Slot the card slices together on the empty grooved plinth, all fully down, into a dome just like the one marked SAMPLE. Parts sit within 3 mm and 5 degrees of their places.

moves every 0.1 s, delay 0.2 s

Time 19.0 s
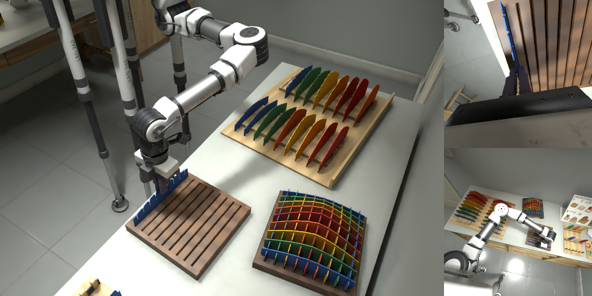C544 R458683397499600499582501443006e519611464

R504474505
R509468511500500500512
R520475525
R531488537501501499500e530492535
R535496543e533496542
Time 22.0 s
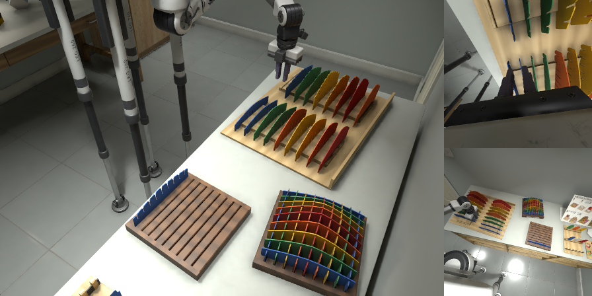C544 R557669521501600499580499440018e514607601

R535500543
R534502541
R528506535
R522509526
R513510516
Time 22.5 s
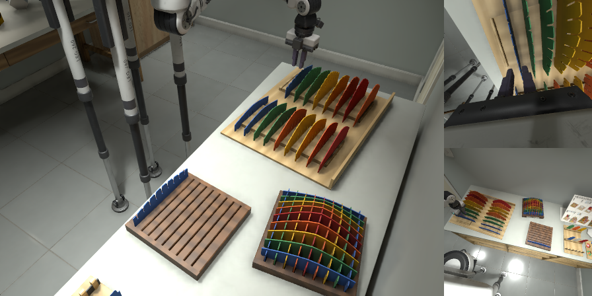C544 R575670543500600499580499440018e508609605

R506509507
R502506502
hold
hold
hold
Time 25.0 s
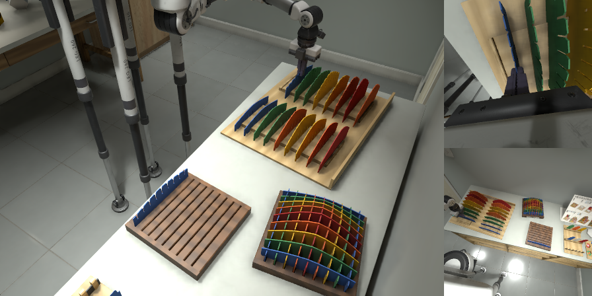C544 R578683547501600500579499439001e509616606

R500474500
R500464499e497486501
R499455496
R496452491
R490459477500499500500
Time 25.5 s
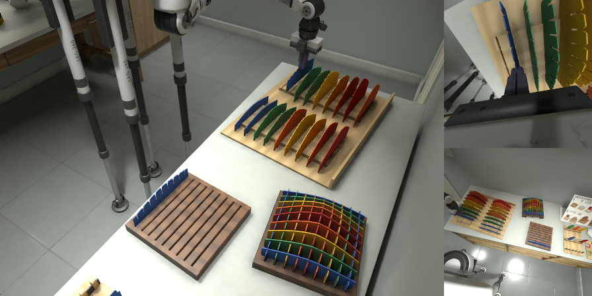C544 R578671547501600499579499439001e508609605

R483472463
R479486454
R477497451
R477502449
R477504449
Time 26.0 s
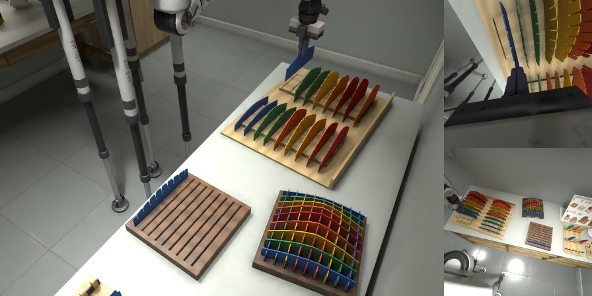C544 R570655530501600500580499440001e514601600

R477504449
R476503450
R476503450
R477503449499499501500
R477503449
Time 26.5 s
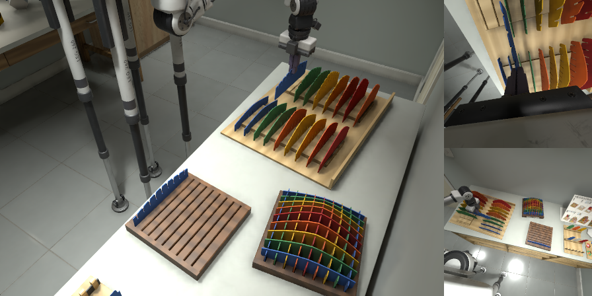C544 R558657503501600500580499440001e527598586

R477503449
R476503449500500500500
R477503449
R477503450
R477503450
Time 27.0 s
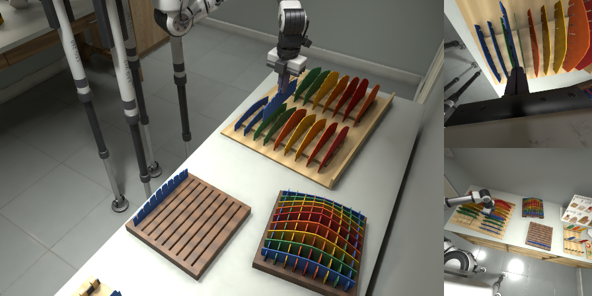C544 R546659476500600500580500441001e539596563

R477503449
R477503449499499500500
R477503449
R477503449
R476503449
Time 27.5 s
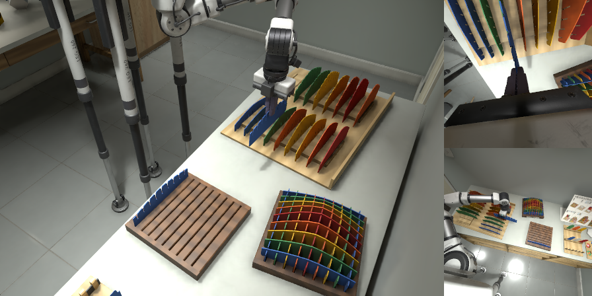C544 R534660449500600499581500441001e546596536

R476503450
R477503450
R477503449
R477503449
R476503449
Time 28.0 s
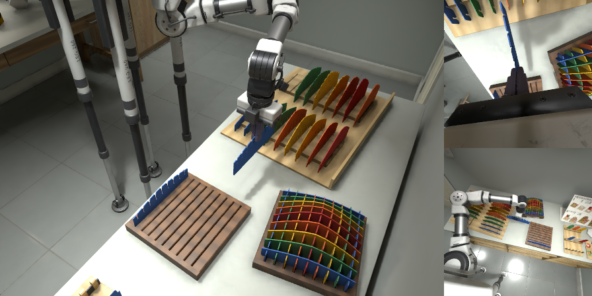C544 R521662422499600500581500441001e543597507

R477503449499499500500
R477503449
R477502449
R477503450
R478506451
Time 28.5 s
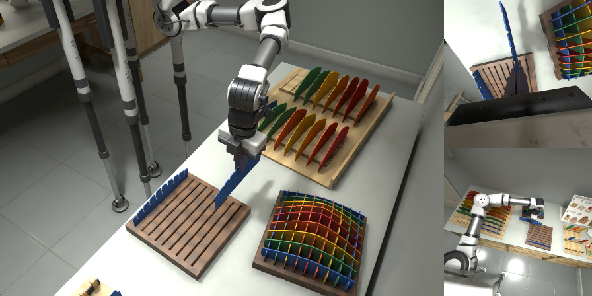C544 R509664394499600500582501442001e531601479

R479510454
R484516464
R490520476
R496518487
R499513495
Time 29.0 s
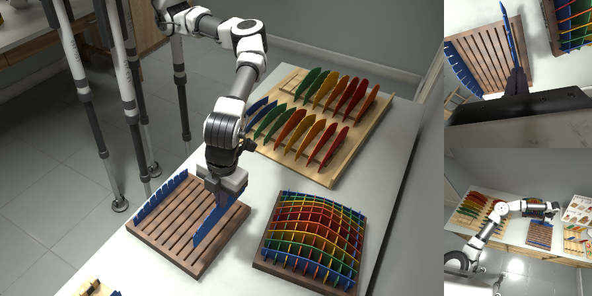C544 R498669372499600500582501442001e514608460

R500507499
hold
hold
hold
hold
R500504500500499500500
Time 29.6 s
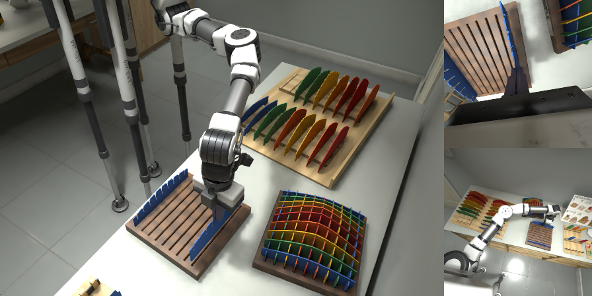C544 R498674370499600499582500442001e513610459

R500508500
R500510500
R500510500
R499510500
R499510500
R500509500
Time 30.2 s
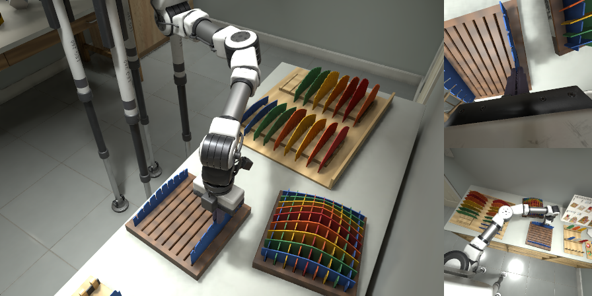C544 R498678370499600499582500443001e513612459

R501511500
R500510500
R500511499
hold
hold
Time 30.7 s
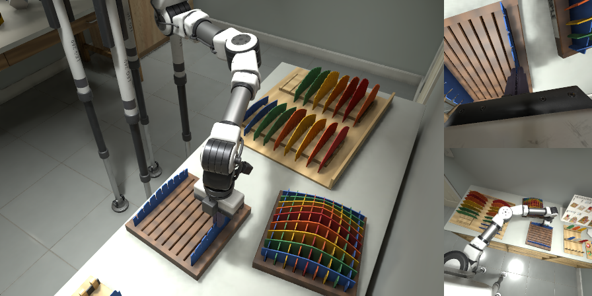C544 R498683370499600499582501443001e514615459

hold
R500502500500500500510
R500501500500500500507
hold
hold
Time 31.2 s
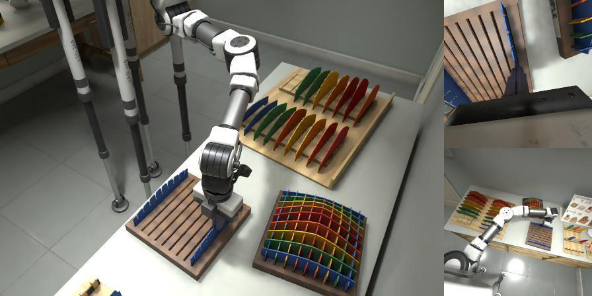C544 R497683370500600500582500443002e513615458

hold
R500500500
hold
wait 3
R500493500
R501485501
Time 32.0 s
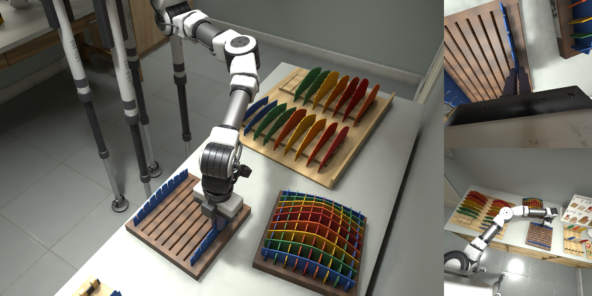C544 R497684370499600499582500443006e513615459

R503474505
R507468513500500500512
R515475528
R523488543
R527496550
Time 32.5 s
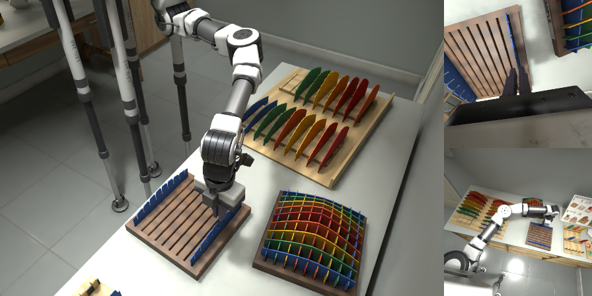C544 R500672374499600499582500443006e519607465

R527498551
R526499551
R526500551501501500500
R527500551
R527499551
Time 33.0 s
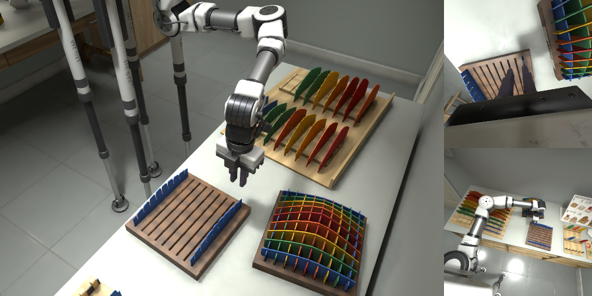C544 R513670400500600499582499443018e538602490

R527499552
R527499552
R527499551
R527499550
R526499551500501500500
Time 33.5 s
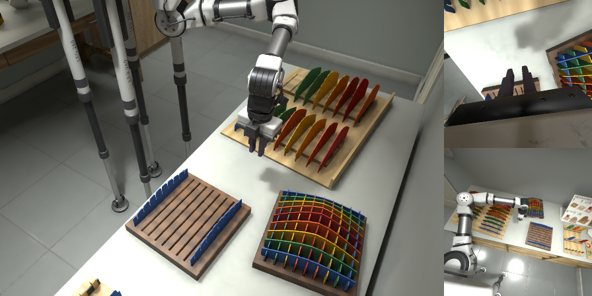C544 R527670427500600499581499442018e546599518

R526499551
R527499551
R527499550
R526499550
R526498551
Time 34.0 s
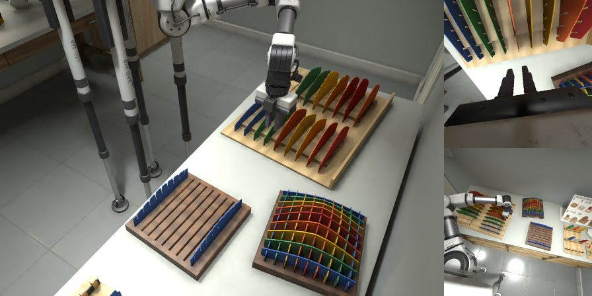C544 R541669454501600498581499441018e545598547

R527498551501501500500
R527499551
R526499550
R526499550e481505539
R526499550
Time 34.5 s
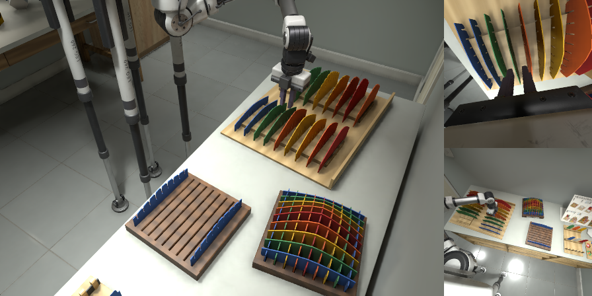C544 R555668481501600499580499440018e536598572

R527500550
R527499551
R526499551
R526499551500501500500
R527499550
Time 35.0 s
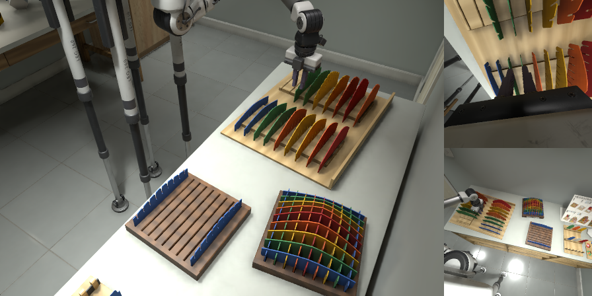C544 R569668508501600499580499440018e525600589

R526499549
R524501547
R521505540
R517509531
R510510518
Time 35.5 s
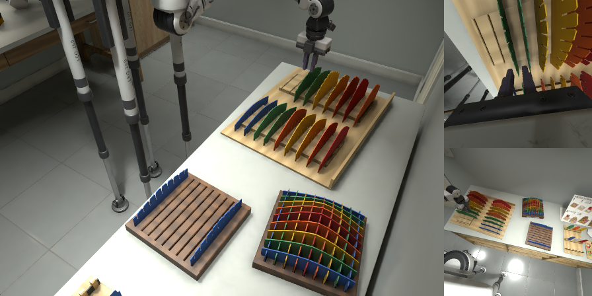C544 R582668534501600499580499440018e517603598

R504509509
R501506503
hold
hold
hold
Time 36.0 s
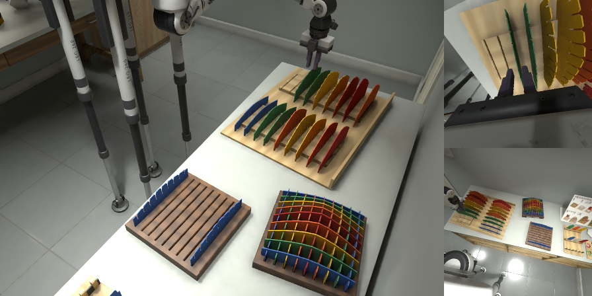C544 R586672541501600499580499440018e516605599

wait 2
R500504500
R500508500
R500512499
R500514500
R500512500
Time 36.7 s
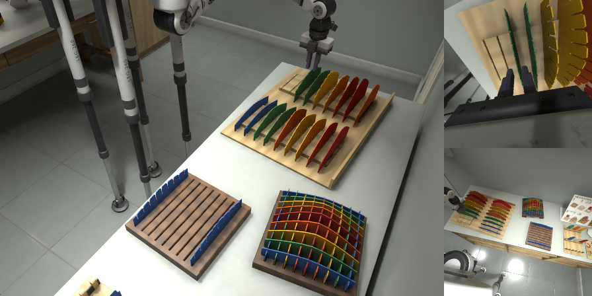C544 R586674541501600499580499440018e516606599

R500508500
hold
R500501500
R500500500500501500482
hold
